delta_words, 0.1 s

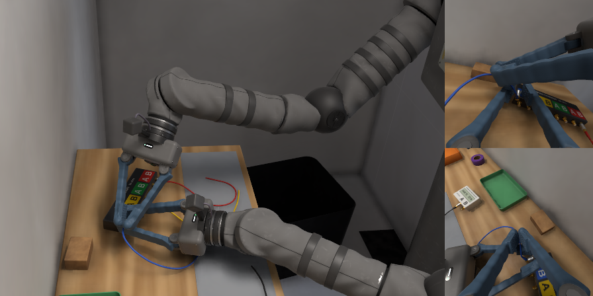R -134 650 716, -28 71 -65, -94 -6 34, 0. L -141 681 757, -96 14 23, 19 -24 95, 13. Camera 721, 3 56 83, 100 -6 0

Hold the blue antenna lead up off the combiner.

R left 1 up 7 near 1 tipaway 0 close 1 L right 8 up 4 near 2 tipaway 2 cw 1 tipleft 1 close 1
